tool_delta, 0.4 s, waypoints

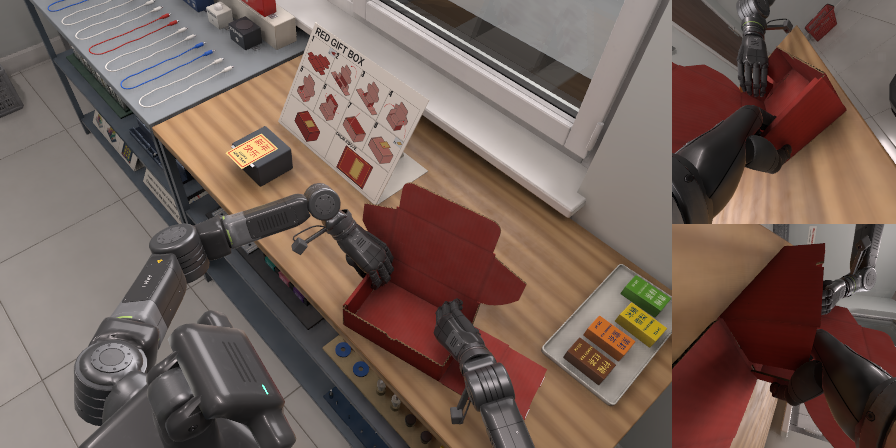R 259 1065 581, 47 59 66, -79 -6 61, 36, tips 15 21 125, 21 72 125, 4 72 125, -13 72 122, -28 75 109. L 67 1076 702, 17 98 2, -75 12 65, 3, tips 16 -44 120, 21 -63 125, 5 -62 124, -12 -61 121, -27 -61 109. Base. Camera 1115, -1 78 63, 100 1 0

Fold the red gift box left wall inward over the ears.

R464503444499528502498t500502500i500498500m500499500r500499500l500500500 L501499503499500501497t503479489i499514495m500507497r500502500l500500501 B500500500
